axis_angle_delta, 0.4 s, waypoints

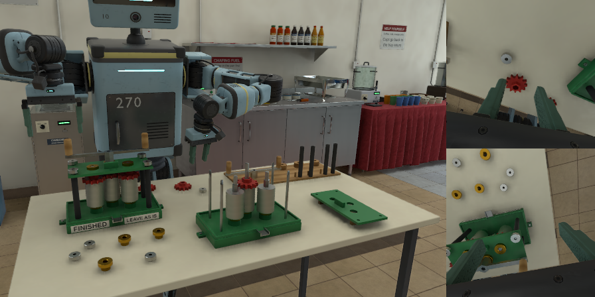R 442 -303 328, 0 1 -100, -1 -100 -1, 110. L 292 155 152, -25 -5 -97, 22 -98 0, 44. Base. Camera 1473 -271 540, -88 39 -27, 40 91 1

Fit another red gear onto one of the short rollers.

right position: 0.0 0.0 -0.1; rotation: -0.40 0.91 -0.06 0.1
left position: -10.3 -2.4 -7.5; rotation: -0.03 0.04 1.00 5.6
base: 0.0 0.0 0.0
